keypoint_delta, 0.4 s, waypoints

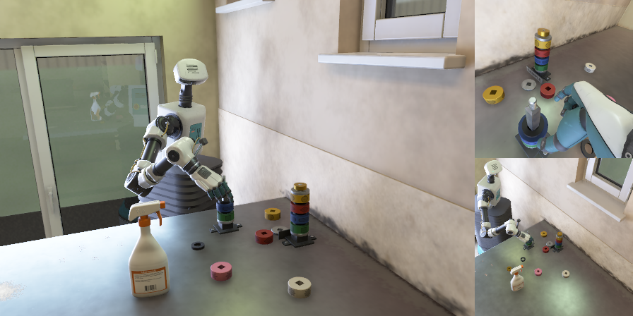R -70 521 1346, 30 90 33, 74 1 -68, 53, tips 15 0 124, 15 93 126, 7 44 74, -10 40 66, -22 40 58. Base. Camera 665, -1 27 96, 100 3 0

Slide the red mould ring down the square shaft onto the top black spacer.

R507487465524505484487509465t500500500i500500500m500500500r500500500l501498501 B500500500
